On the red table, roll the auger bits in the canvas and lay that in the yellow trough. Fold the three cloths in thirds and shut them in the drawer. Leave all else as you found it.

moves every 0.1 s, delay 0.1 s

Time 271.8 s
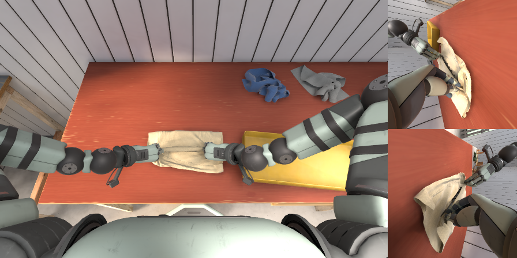C562 R517660312501584555400501499000t513539604i517550605m504544605r489542602e591569302 L463660311500584555400500500000t509459604i519456606m504450605r489461602e390568286 E500562

Rt500483501i500508500m500513500r500515500 Lt503519501i499487500m499491500r498478502
Rt499478501i501511501m499514500r500517500 Lt504524501i499487499m501490500r500485500
R500499499t499476501i500512501m500515500r500510499 Lt505527501i499482499m501490500r501492499
Rt499488501i500506501m500507501 Lt502514500i500490499m500495500r501495499
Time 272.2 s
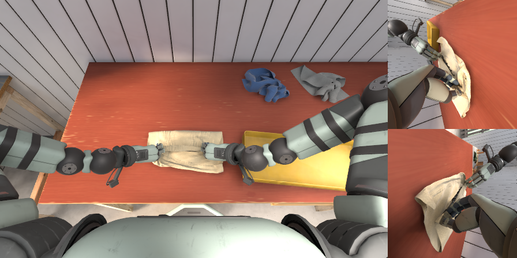C562 R518660313501584555400502499025t513521604i518560605m503558605r489560603e591569302 L462660311500584555400500500025t512479604i517443605m504440605r489443603e390568286 E500562

Rt500496500i500501500 Lt500504500i500496500m500499500
Rr500501500
Rt500501500m500499500 Lt500498500
hold
Lt500499500
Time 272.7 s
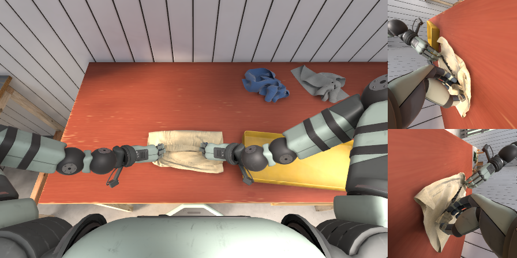C562 R517660313501584555400502499031t512517604i518561605m504561605r489561602e591569302 L463660311500584555400500500031t513482604i517439605m503439605r489439602e390568286 E500562

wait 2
R501498496499500500500 L500497497499500500500
R502496494 L500495494498500500500
R502494492498500501500 L500492492497500501500
R501492491496500501500 L500491491497501501500
